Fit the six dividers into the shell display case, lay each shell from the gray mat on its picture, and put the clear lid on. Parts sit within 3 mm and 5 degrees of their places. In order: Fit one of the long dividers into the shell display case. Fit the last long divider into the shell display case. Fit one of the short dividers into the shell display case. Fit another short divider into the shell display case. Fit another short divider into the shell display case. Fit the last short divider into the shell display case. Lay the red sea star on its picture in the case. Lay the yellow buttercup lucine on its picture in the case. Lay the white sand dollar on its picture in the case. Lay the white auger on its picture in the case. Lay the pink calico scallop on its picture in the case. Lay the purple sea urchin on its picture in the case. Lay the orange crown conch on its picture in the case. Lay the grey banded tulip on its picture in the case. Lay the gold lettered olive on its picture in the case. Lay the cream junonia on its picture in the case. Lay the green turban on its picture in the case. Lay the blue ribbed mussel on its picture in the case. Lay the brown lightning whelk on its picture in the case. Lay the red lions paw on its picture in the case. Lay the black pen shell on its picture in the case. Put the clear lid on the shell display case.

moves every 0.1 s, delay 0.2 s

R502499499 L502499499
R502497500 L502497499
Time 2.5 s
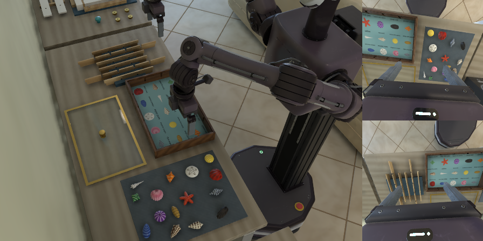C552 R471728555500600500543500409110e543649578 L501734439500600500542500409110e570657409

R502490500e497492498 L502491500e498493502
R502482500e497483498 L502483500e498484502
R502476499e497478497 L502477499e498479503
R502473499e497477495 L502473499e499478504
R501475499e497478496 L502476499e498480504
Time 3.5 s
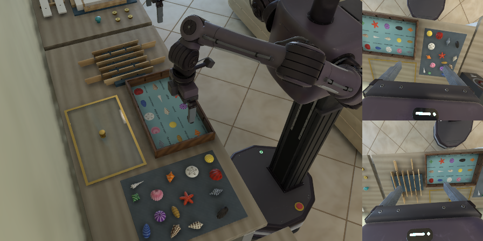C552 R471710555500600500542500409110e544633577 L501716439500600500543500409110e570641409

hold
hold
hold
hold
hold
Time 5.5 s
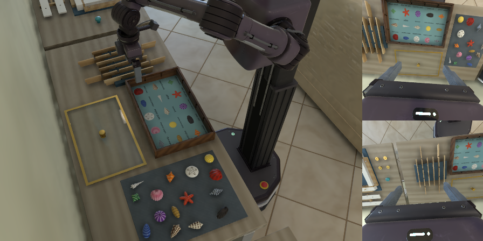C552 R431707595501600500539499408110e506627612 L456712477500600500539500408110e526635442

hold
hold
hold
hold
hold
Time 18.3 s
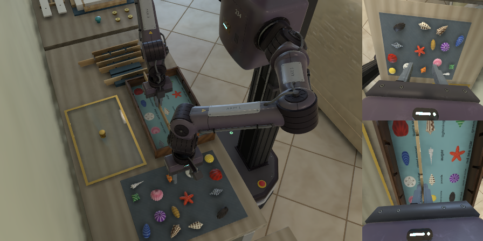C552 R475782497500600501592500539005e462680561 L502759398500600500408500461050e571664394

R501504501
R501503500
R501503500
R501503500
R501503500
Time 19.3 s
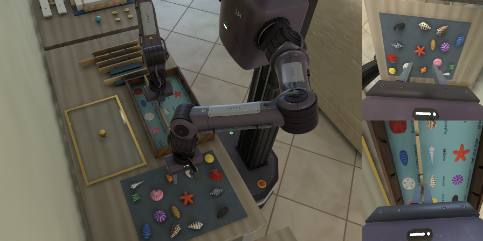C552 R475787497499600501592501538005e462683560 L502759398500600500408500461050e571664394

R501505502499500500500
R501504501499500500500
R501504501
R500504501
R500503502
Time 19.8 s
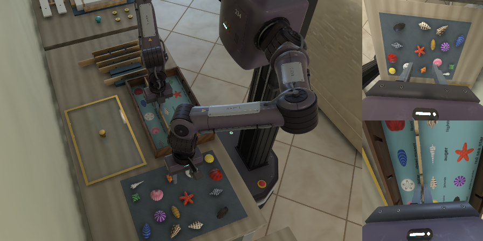C552 R475790497500600500592500538005e462685560 L502759398500600500408500461050e571664394

R501502502
hold
hold
R500499501
hold
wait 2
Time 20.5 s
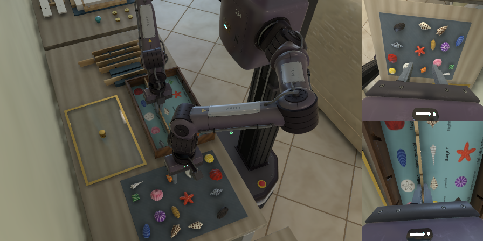C552 R475791497500600500592500539005e462685560 L502759398500600500408500461050e571664394

R501500501500500500511
hold
hold
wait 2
R500499502
R500498502
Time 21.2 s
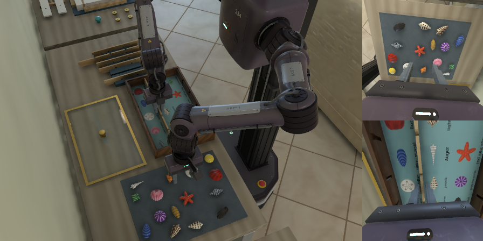C552 R475791497500600500592500539016e462686560 L502759398500600500408500461050e571664394

R501491502
R501483502
R499474504499501500500
R496469509500504500500
R488473524500511500500
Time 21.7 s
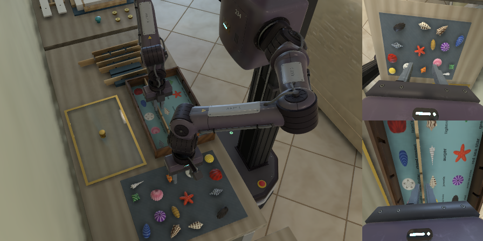C552 R475786497500600500592500538016e462684561 L502759398500600500408500461050e571664394

R479482540500519500510e500488542
R472491552500524500500e504494550
R468497557500526500500e508498554
R467500559500528500500e512499552
R467500558500528500500
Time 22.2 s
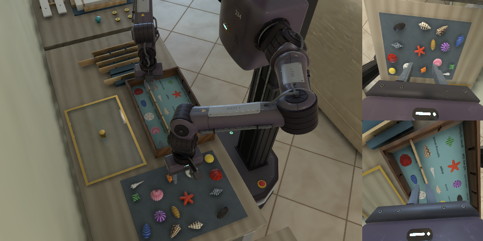C552 R464776516500600500600500508016e461677580 L502760398500600500408500461050e572665394

R468501559500528500500
R467500559500528500500
R467499559500528500500
R467499559500528500500
R467499558501528500500
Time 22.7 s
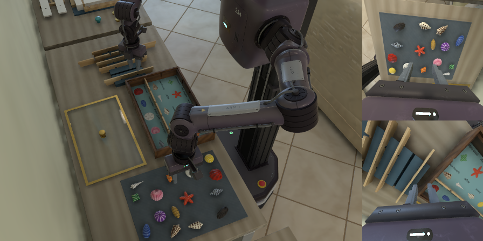C552 R444776548500600499589500455026e471677608 L502759398500600500408500461050e571663394

R468500557501527500500e511498514
R470502553500525501500
R473504547500523501500
R481511535500517500500
R488517523501511500500
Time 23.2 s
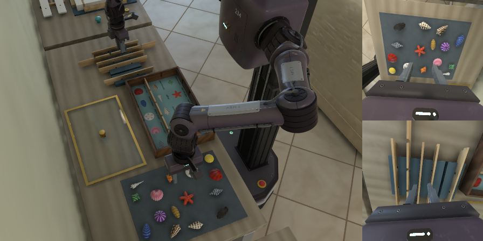C552 R425777579500600499555499416026e479678621 L502759399500600500408500461050e571664394

R494516511
R499510503500501501500
R501504499
hold
hold
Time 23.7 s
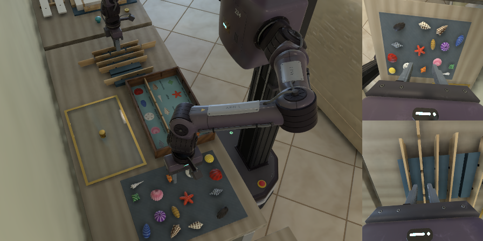C552 R420784588500600500542500409026e479681620 L502759399500600500408500461050e571664394

hold
hold
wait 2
R502499498
hold
hold
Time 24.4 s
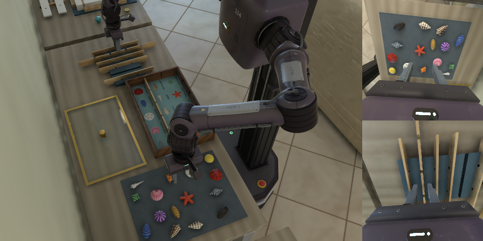C552 R420784587500600500542500409026e479681620 L502759399500600500408500461050e571664394

hold
R501502500
R501506499
R501510499
R501511500
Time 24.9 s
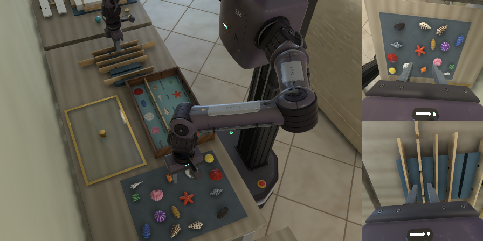C552 R420785587500600500542500409026e478681620 L502759399500600500408500461050e571664394

R501511500
R501509500
R502506500
R501503500
hold
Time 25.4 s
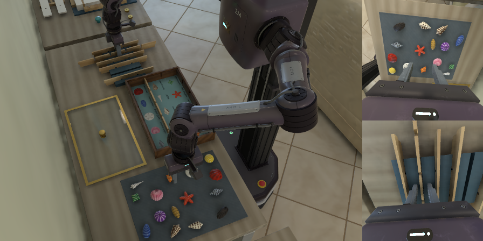C552 R420791587500600500542500409026e477683618 L502759399500600500408500461050e571664394

hold
R501499500500501500474
hold
hold
hold
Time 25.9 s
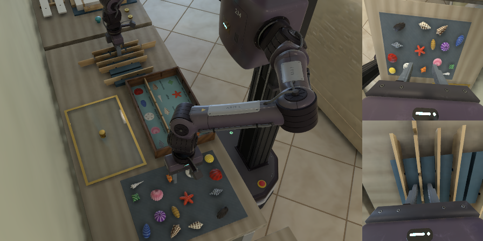C552 R420792586500600500542500409026e477684617 L502759399500600500408500461050e571664394

hold
hold
hold
hold
hold
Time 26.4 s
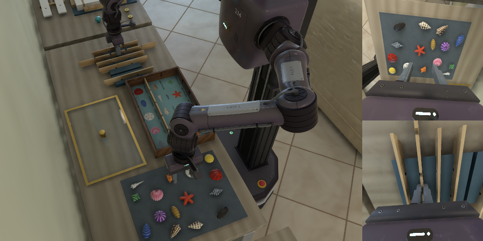C552 R420792586500600500542500409005e477684617 L502759399500600500408500461050e571664394

hold
hold
hold
R501491500
R502481500500499500500
R505471496500497500500e504488505
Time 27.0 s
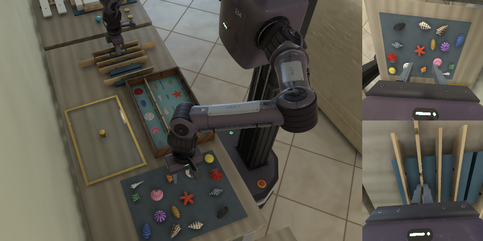C552 R420792586500600500542500409005e477684617 L502759399500600500408500461050e571664394

R511466489500494500500e504485506
R522468476500488500500
R532475464501482499500
R538485456501477499500
R541493451500474500500
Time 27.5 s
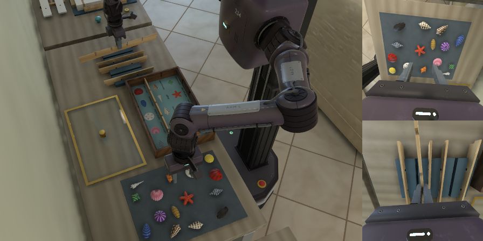C552 R425777581499600499551500414005e480678622 L502759399500600500408500461050e571664394

R543498450499474500500
R543500451499475500500e485497481
R543500451500474500500e480495475
R543499451500474499500e477497467
R543499451500475499500
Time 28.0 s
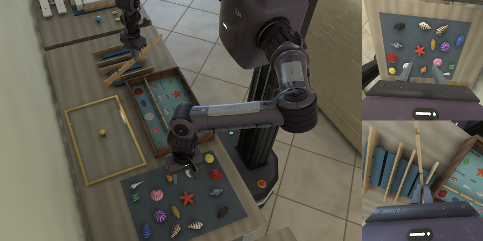C552 R448773555499600500585500447005e477677618 L502759399500600500408500461050e571664394

R543500451500474500500
R543500451500474500500
R543499451499475500500e481501444
R542499453499475500500e486500442 Le498502500
R539500456499476500500e491501443
